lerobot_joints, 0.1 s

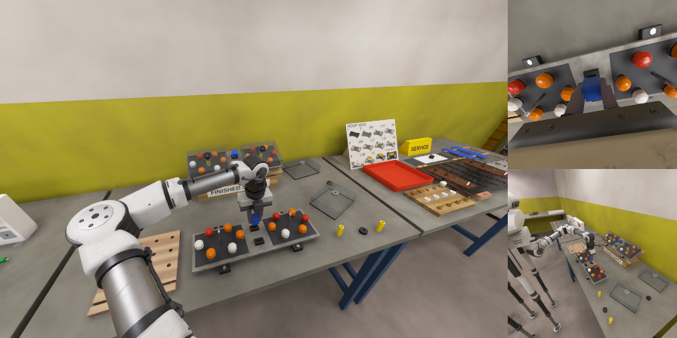R joints -37 99 86 112 -99 -91 -75, 670 -154 92, 1 1 -100, -1 -100 -1, 27. Torso joints 618. Base. Camera 256 -26 581, 81 -25 -53, -29 -96 0
{"j1.pos": -36.7, "j2.pos": 98.9, "j3.pos": 85.9, "j4.pos": 112.0, "j5.pos": -99.3, "j6.pos": -90.8, "j7.pos": -75.3, "grip.pos": 25, "t1.pos": 618.0, "forward.pos": 0.0, "left.pos": 0.0, "turn_left.pos": 0.0}

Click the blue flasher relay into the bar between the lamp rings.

{"j1.pos": -36.8, "j2.pos": 98.7, "j3.pos": 86.1, "j4.pos": 112.0, "j5.pos": -99.1, "j6.pos": -90.7, "j7.pos": -75.2, "grip.pos": 17, "t1.pos": 618.0, "forward.pos": -0.1, "left.pos": -0.1, "turn_left.pos": 0.0}
